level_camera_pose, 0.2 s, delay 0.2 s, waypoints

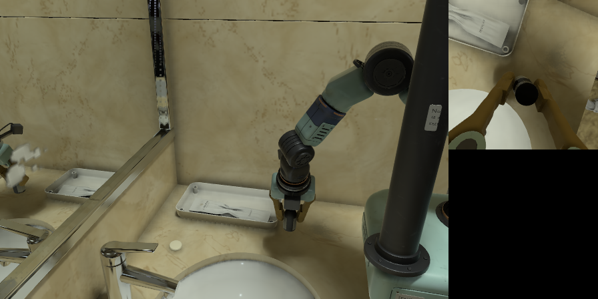R 142 503 716, 7 91 40, 98 0 -18, 27. Camera 594, -1 43 90, 100 2 0
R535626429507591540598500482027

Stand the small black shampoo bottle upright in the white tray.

R534626436507591540598500482023
